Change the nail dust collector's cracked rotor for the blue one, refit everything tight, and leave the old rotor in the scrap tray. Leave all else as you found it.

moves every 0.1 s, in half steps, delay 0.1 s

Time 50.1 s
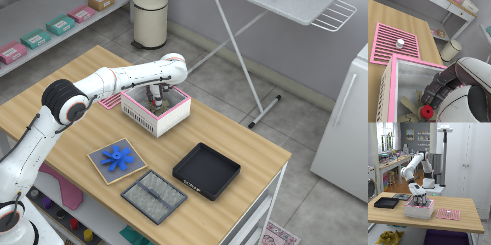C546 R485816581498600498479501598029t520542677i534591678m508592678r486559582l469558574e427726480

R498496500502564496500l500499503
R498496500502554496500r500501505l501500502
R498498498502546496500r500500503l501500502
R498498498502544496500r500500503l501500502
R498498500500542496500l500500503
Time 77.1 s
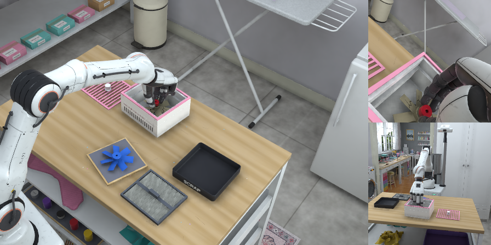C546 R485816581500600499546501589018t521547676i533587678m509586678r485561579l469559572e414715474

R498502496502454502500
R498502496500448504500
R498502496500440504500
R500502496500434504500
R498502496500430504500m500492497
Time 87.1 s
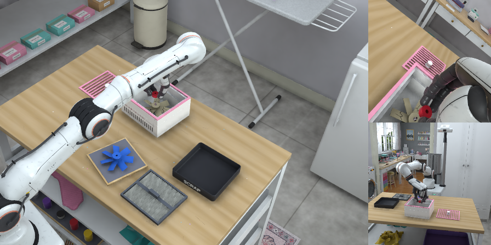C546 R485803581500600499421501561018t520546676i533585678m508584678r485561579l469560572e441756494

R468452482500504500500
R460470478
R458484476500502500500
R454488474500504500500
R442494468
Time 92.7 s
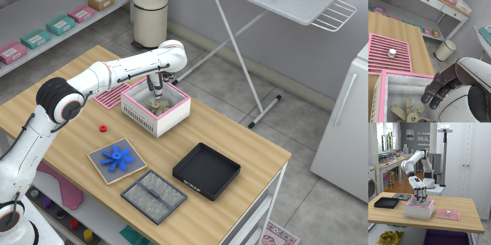C546 R486804581499600499476501597030t521541677i534592678m509592678r486557594l470556585e426725479

hold
hold
hold
R498518496
R498534496500500498500
R500548496
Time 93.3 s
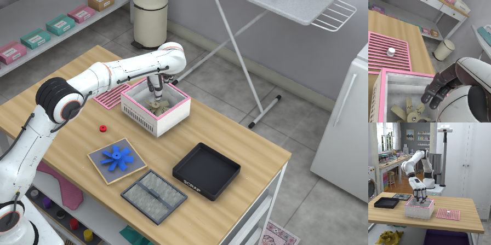C546 R486805582499600500477500597030t521541677i534592678m509592678r486557594l470556585e426725479

R500550498
R498548498
R498538498
R498526498
R500516498
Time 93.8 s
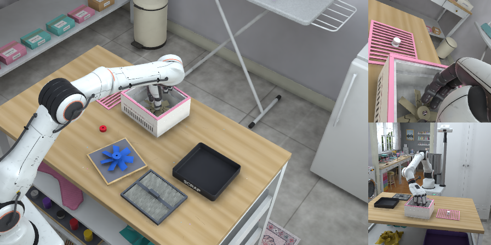C546 R486818581500600499477501597030t521541677i534592678m509592678r486557594l470556585e428727481

hold
hold
Rt500502500i500498500m500497500
Rt500504500i500495500m500495500
Rm500498500
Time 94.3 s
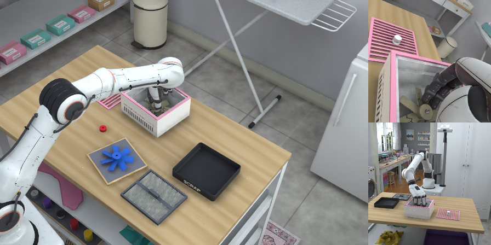C546 R486820581500600500477500597029t521541677i534591678m509591678r486557594l470556585e428727481

Rt500499500i500495500m500500499
Ri500494500
Rt500503499i500499499m500498499
Rt501510498i499497499m499496499r500500499l500500499
Rt501516497i499495498m499493499r500500496l501500496
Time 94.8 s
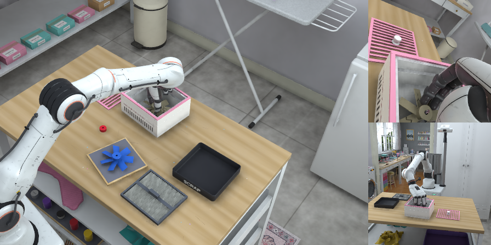C546 R486819582500600500477500597027t521540677i534588678m509590677r486557594l470556585e428727481

R498504496t502518496i499493498m499493498
Rr500500496l501501496
Rt501516496i499492498m500492497r500500496l501501496
Rr500501496
Rr500501496l500501497
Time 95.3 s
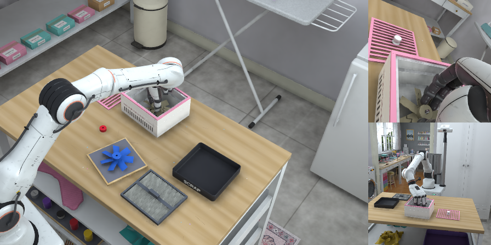C546 R486819581500600500477500597024t521543677i534587678m509589678r486557587l470557578e428727481

Rr500501496l500501497
hold
Rr500501496l500501497
R500502498
R500498498
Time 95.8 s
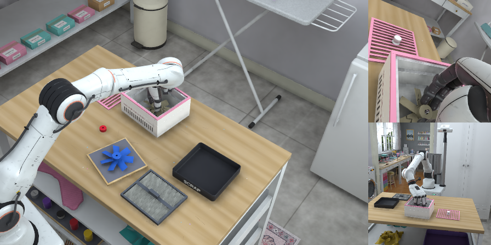C546 R486819581500600500477500597024t521543677i534587678m509589678r486559582l469558574e428727481

R498492498r499502498l500501499
R498484498t501511497i499494498m500494498l500501499
R498470498
R500460496r500501499
R500444496500502500500
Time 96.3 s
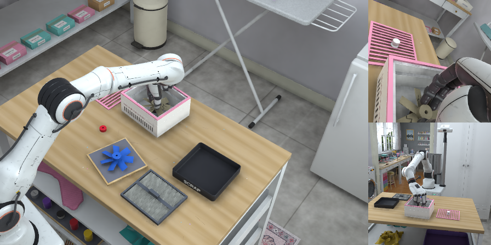C546 R485813581500600500477500597024t522543677i534588678m509589678r486560579l469560572e427725480

R504432492500508500500
R510422480500518500500
R518420468500526500500t501512497m499493497
R530432450500530500500t501513497i498493498
R542454434500530500500t501515496i498492498m499492497
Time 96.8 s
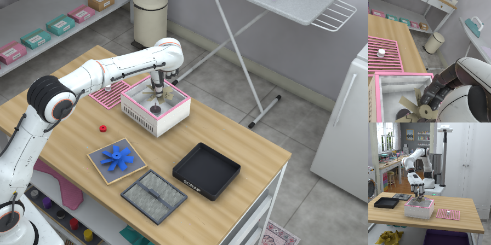C546 R489795577500600500492500600024t522543677i534588678m509589678r486561579l469560572e423719474

R551474420500532500500t501516496
R555486412500534500500
R557496408498534500500i499492497m500492497
R559500408498532498500
R559502408498534498500
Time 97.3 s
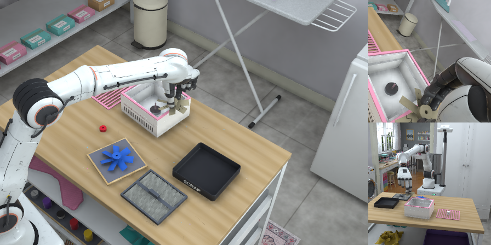C546 R505789552500600500527500596024t522543677i534587678m509589678r486561579l469560572e417711460

R557500408498534500500
R555500410498532500500
R559502410498534498500
R557508410498534498500
R555516412498534498500
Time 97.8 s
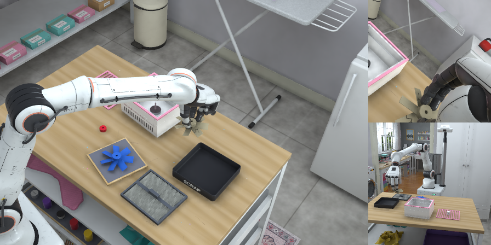C546 R521790527499600501557500582024t522543677i534587678m509589678r486561579l469560572e416708452

R551532420498532498500
R544546430498532498500
R532560448498528498500
R520564464498524498500
R510562482498518498500
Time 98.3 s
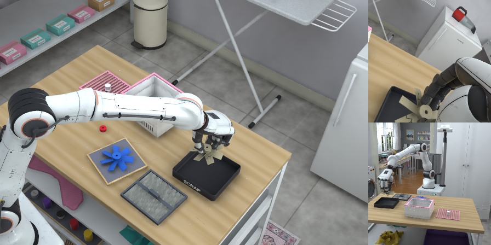C546 R532801511499600501576500565024t522543677i534587678m509589678r486561579l469560572e417708449

R504554492498512498500
R500544496
R500530498
Rt500513497i499493498
R498506500t500511497i499495498m500493497
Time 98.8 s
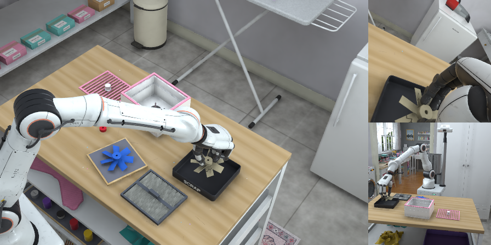C546 R533812509500600500581500559024t522543677i534587678m509589678r486561579l469560572e420710451

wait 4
R498500500
hold
hold
R498510498
R500524498
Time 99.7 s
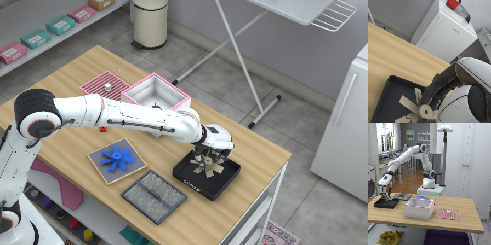C546 R533813509500600500581500559024t522543677i534588678m510589678r486561579l469560572e420710451

R500536498
R500540498
R498536498
R498532498
R498522498
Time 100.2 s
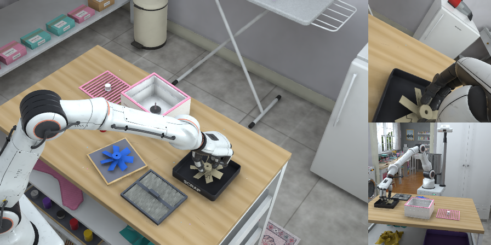C546 R533821509500600499581501559024t522543677i534588678m510589678r486561579l469560572e424712452

R498514498t500508498i499496499m499495498
Rt500503500i500499500m500498500
Rt500499500i500501500m500501500
R498500500t500499500i500501500m500502500
Rt500498500i500502500m500503500
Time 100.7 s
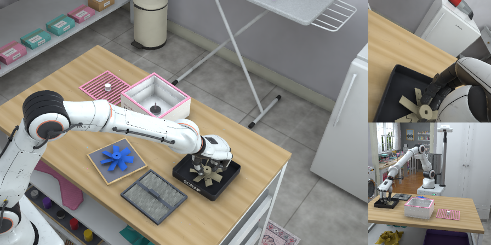C546 R533824509500600500581500559027t521541677i534589678m509589678r486561579l469560572e425712452

Rt500498500i500502500m500503500
Rt500496500i500504500m500505500r500499502l500499502
Rt500497500i500504500r500496505
Rr500497509l501497507
R498498498i500502500r500499506l501499504
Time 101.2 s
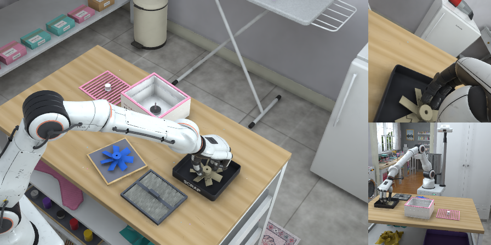C546 R533824509500600500581500559036t521537677i534593678m509595678r486558583l468558574e425712452

R498486498r500500504l501498507
R498470498t500503500i500498500m500497500r500500507l501499507
R492452500500498500500t500505499i500498500m500499500r500500506l501499505
R482440502500496500500t501510498i499496499m500497499r500500501l501500500
R464442504500492500500t500503499i500499500m500499500r500500501l500500501
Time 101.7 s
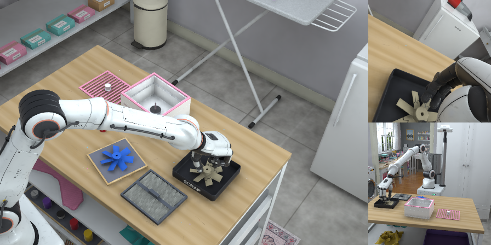C546 R532816509500600500580500559031t521541677i534593678m509594678r486557593l470556584e420710450

R446452506500488500500t500498500
R424470510500484500500
R408486511500482502500
R398498513500482502500
R396502513500482502500
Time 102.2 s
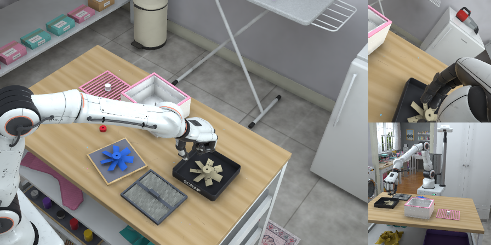C546 R514807511501600500572499569030t521541676i534592678m509593678r486557594l469556585e403703445

R398502513500482502500
R398502513500480504500
R398504513500480504500
R396504513500482504500
R398502511500482504500
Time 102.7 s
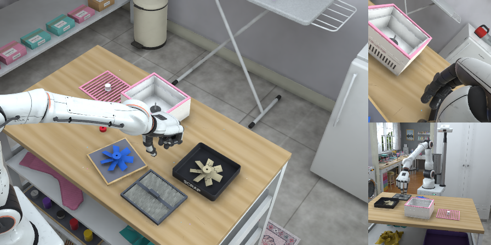C546 R488807515502600500560499580031t521541676i534592678m509593678r486557594l469556585e390700440

R402502511500482504500
R412506511500484504500
R424508510500486504500
R436510508500488502500
R448514506500490502500
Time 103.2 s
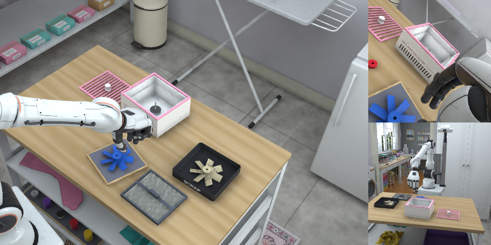C546 R463807518501600500547499588031t521541676i534592678m509593678r486557594l469556585e376700431

R466518504500492504500
R482518502
R492512500500498502500
hold
R500502500
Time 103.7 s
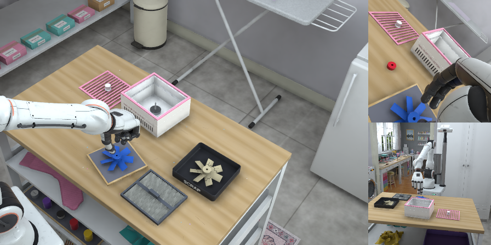C546 R455811519501600500542500591031t521541676i534592678m509593678r486557594l469556585e374701429

hold
hold
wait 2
R502504498
hold
hold
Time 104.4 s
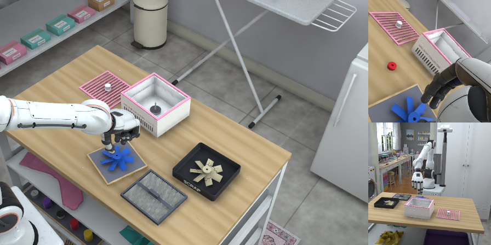C546 R455811519500600500542500591031t521541676i534592678m509593678r486557594l469556585e374701429

hold
R498514498
R498528496502500500500
R498540496
R498542496
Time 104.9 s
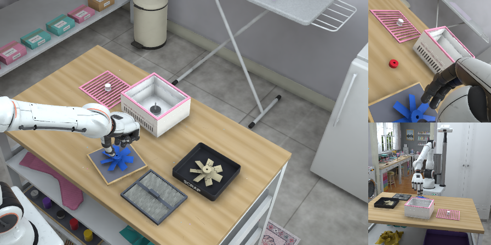C546 R455816519500600500542500591031t521541676i534592678m509593678r486557594l469556585e376700431

R498540498
R500530498
R500522498
R500516498
hold
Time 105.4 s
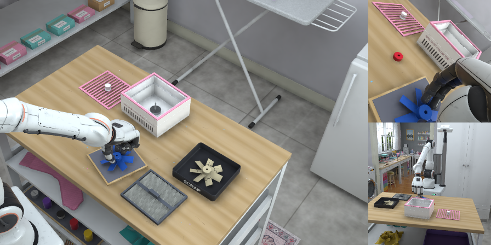C546 R455823518500600500542500591031t521541676i534592678m509593678r486557594l469556585e379700433

hold
Rt500502500i500499500m500499500l501500499
Rt500506499i499497499m500497499r500500497l501500497
Rr500500496l501501496
Ri500497499m500497499r500500496
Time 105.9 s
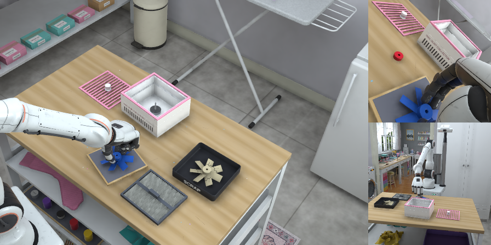C546 R455823518500600500542500591026t521543676i533591677m509591677r486557591l470556582e380700434

Rt501505499m499497499r500500496l501501496
Rt501507498i500496499m499496499r500500496
Rr500500496l500501497
Rt500508498r500501496l500501497
Rr500501496l500501497
